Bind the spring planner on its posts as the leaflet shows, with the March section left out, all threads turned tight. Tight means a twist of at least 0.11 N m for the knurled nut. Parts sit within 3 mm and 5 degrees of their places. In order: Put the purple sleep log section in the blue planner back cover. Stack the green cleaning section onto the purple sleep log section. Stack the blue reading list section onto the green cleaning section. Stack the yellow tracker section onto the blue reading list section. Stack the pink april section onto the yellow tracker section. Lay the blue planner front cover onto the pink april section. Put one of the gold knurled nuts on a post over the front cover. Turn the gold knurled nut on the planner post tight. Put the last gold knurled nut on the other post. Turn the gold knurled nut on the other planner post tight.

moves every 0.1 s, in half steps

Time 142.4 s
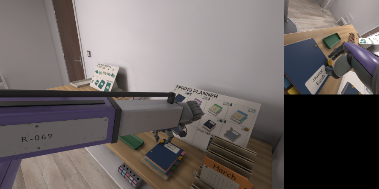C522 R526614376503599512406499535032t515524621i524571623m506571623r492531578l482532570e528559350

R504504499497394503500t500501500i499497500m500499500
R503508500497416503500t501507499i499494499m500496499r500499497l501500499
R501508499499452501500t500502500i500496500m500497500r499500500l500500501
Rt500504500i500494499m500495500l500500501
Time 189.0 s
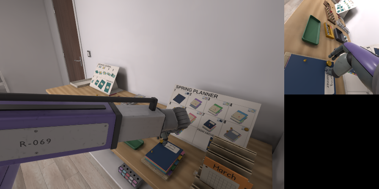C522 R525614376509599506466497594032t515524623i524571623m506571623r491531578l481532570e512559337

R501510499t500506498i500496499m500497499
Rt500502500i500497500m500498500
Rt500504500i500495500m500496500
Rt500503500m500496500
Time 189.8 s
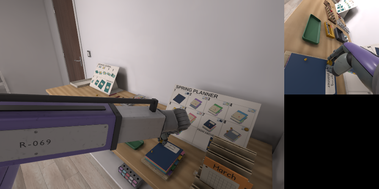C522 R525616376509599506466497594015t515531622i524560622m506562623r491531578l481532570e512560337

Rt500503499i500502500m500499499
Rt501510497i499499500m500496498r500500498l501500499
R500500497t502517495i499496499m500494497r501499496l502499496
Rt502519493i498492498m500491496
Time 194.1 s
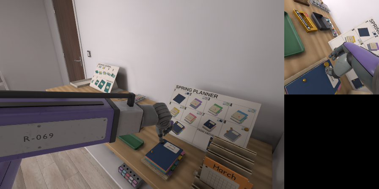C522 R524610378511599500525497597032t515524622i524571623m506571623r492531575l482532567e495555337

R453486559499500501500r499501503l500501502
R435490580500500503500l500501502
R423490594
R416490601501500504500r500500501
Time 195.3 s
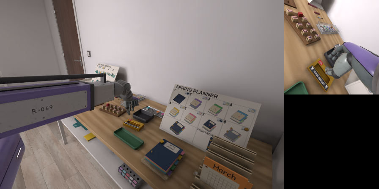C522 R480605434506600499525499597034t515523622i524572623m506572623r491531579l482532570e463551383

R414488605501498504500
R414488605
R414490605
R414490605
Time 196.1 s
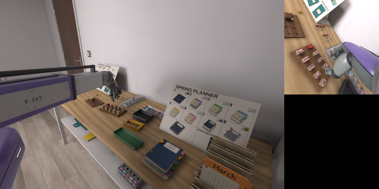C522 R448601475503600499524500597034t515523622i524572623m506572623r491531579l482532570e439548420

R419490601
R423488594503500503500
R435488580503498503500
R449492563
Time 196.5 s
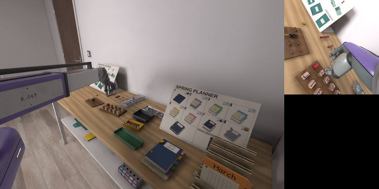C522 R434600493501600500523500597034t515523622i524572623m506572623r491531579l482532570e428547438

R467494538
R484496518501500501500
hold
hold
hold
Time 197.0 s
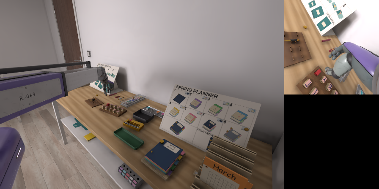C522 R431600496500600500523500597034t515523622i524572623m506572623r491531579l482532570e424547443

hold
hold
R503498497
hold
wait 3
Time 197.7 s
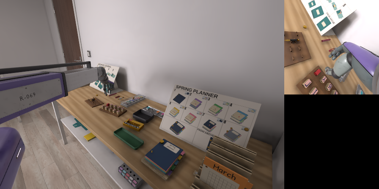C522 R431600496500600500523500597034t515523622i524572623m506572623r491531579l482532570e425547443

B499506500
B498515500
B497527500
B497537500
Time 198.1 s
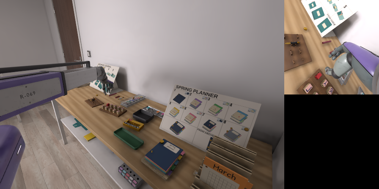C522 R428600501500600500523500597034t515523622i524572623m506572623r491531579l482532570e421547448

B496546500
B495553500
B494557500
B494560500
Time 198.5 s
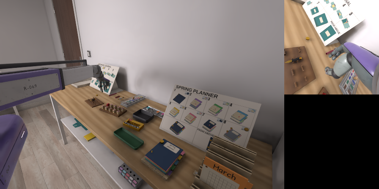C522 R416600518500600500523500597034t515523622i524572623m506572623r491531579l482532570e410547465

B494561501
B495558501
B495553500
R502496496 B496547500
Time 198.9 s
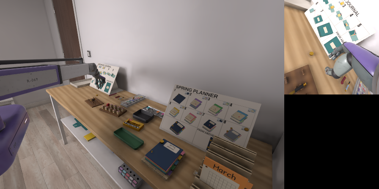C522 R402600538500600500523500597034t515523622i524572623m506572623r491531579l482532570e396547485

B496539500
B497528500
B498517500
hold
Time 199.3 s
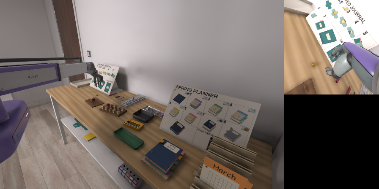C522 R394600549500600500523500597034t515523622i524572623m506572623r491531579l482532570e389546495

hold
hold
hold
R499518501
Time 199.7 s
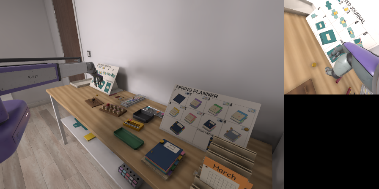C522 R394600549500600500523500597034t515523622i524572623m506572623r491531579l482532570e388547495

R500536500
R500556500
R501562501
R500556500
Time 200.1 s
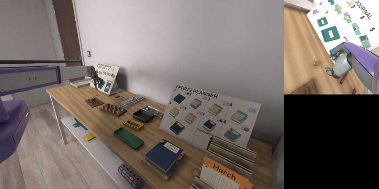C522 R394609549500600500523500597034t515523622i524572623m506572623r491531579l482532570e388555496

R500540500
R500522497
R501508499
hold
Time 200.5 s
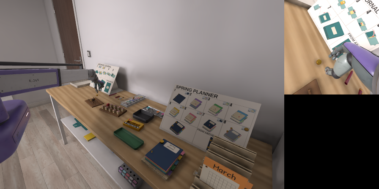C522 R395615549500600500523500597034t515523622i524572623m506572623r491531579l482532570e388560496

hold
R499498499
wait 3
R486506499
R473518500499502501500
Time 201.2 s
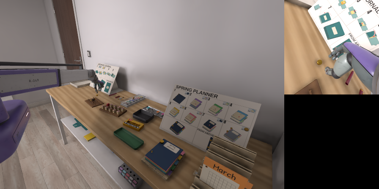C522 R393616550500600500523500597034t515523622i524572623m506572623r491531579l482532570e388560497

R466536501
R469546501
R480544499
R490532498
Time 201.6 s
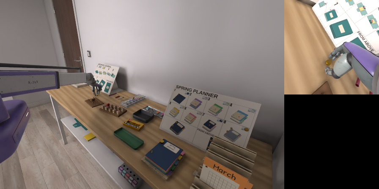C522 R388624550500600499523501597034t515523622i524572623m506572623r491531579l482532570e383567498

R497516497
R499506499
hold
Rt500502500i500499500m500499500
Rt500505500i500496500m500496500
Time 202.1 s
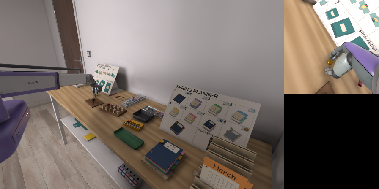C522 R388626550500600499523501597033t515524622i524572623m506572623r491531579l482532570e383569498

hold
Rt500504500i500496500m500495500
Rt500504500i500496500m500495500
Rt500504500i500496500
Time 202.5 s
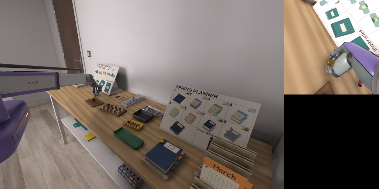C522 R388626550500600499523501597022t515529622i524566623m506565623r491531579l482532570e383569498

Rt500504500i500496500m500495500
Rt500504500i500496500m500495500
Rt500504500i500496499m500495500
Rt500499500i500496499m500501500
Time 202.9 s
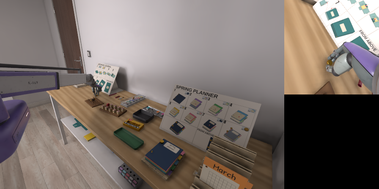C522 R388626550500600499523501597015t515531622i524562623m506562623r491531579l482532570e383569498

Rm500501500
Rt500504499i500502501m500497499r500500499
Rt501511497i499500500m500493498r500499497l501500498
Rt502516495i499496499m500491497r500499496l502499496
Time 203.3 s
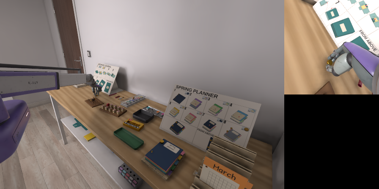C522 R388626550500600499523501597014t516533622i523562623m506561623r491531577l482532569e383569498

Rt501516494i499494498r500499496
Rt500514495m499491496r500499496l502499496
Rr500499496l501499496
Rr500499496l501499496
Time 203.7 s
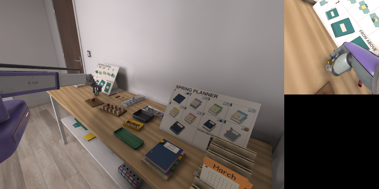C522 R388626550500600500523501597012t516534622i523561622m506561623r491530573l483531564e383569498

Ri499495499r500499496l501499496
Rr500499496l501500496
R500494497
R500490497r500499496l500500498
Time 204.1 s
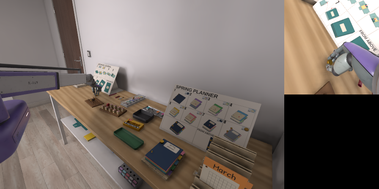C522 R388625550500600500523501597012t516534622i523561622m506561623r492529569l484530559e383569498

R500478497
R501466499r500500496l500501498
R506456489500498500500
R518450473500492500500
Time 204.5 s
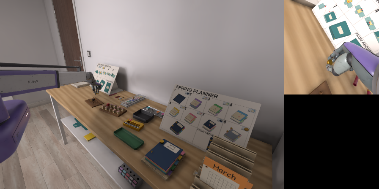C522 R388619549500600499523501597012t516534622i523561622m506561623r492529566l483531557e383565497

R537448445500484500500t499513495r500500497
R556454419500478500500
R569462397500474500500
R578468386500472500500
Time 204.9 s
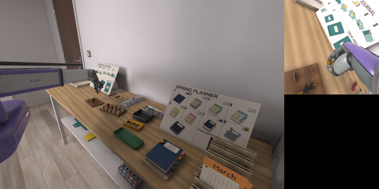C522 R399611534500600500508500600012t515533622i523561622m506561623r492529565l483531556e393557484

R582472379500472500500
R582478379500474500500
R582482379499476501500
R582486379499478501500
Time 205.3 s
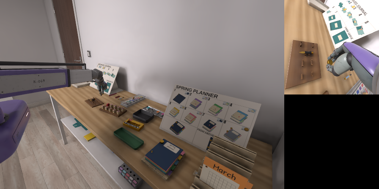C522 R414608511500600500492500600012t515533621i523561622m506561623r492528565l483531556e410553462

R584486378499478501500
R585488377500480500500
R584490378499480501500
R582492379497480500500
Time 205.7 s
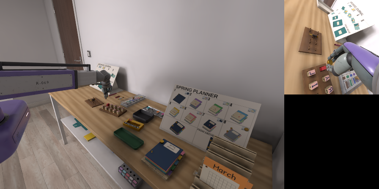C522 R429606488500600501478499598012t515533621i523561622m506561623r492528565l483531556e425551442

R582494379497482500500
R584494378499482499500
R585494377497482500500
R585494377497482500500
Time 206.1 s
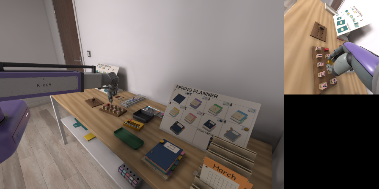C522 R445604466500600501467499594012t515533621i523561622m506561623r492528565l483531556e440550424

R584496378497482500500
R584498378499482501500
R584498378497482500500
R585498377497482500500
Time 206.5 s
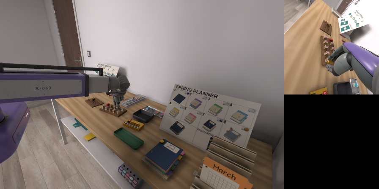C522 R460604443500600501456499590012t515533621i523561622m506561623r492528565l483531556e455550406

R584500378497480500500
R585502377497480500500
R585502377497480500500
R584502375497480500500
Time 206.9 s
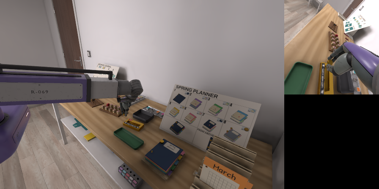C522 R476604421500600501445499584012t515533621i523561622m506561623r492528565l483531556e470550390

R584502378497480500500
R585504377497480500500
R584506378497478500500
R584508375497476500500
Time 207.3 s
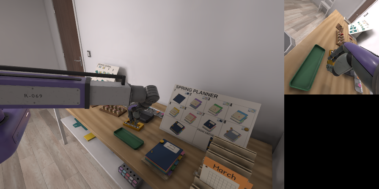C522 R491605398500600501434499575012t515533621i523561622m506561623r492528565l483531556e486551374

R584510375497474500500
R585512377497472500500
R581514384497472500500
R573516393497472500500
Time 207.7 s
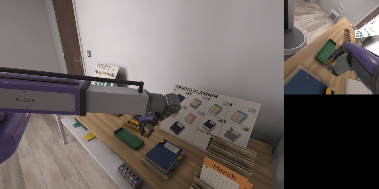C522 R506607376500600502422499562012t515533621i523561622m506561623r492528565l483531556e504553358

R558518415497478500500
R541520438497484500500
R524516464497490500500
R511510482
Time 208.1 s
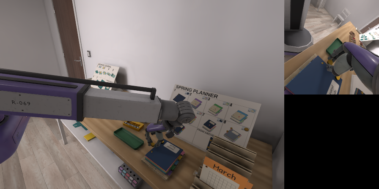C522 R513611365500600501416499554012t515533621i523561622m506561623r492528565l483531556e514556350

R505502493
hold
hold
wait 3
R497498500
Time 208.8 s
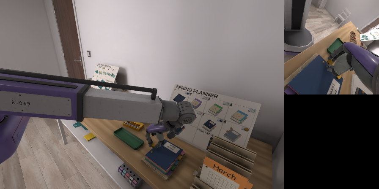C522 R514611365500600500416500554012t515533621i523561622m506561623r492528565l483531556e515557350

hold
hold
R497500500
hold
hold
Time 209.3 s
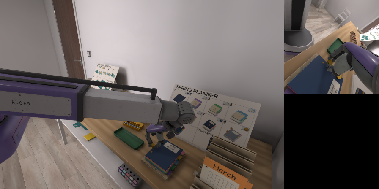C522 R514611365500600500416500554012t515534621i523561622m506561623r492528565l483531556e514557350

R495502491
R491506484t499512496m500490496
R491510481
R492512485499500499500
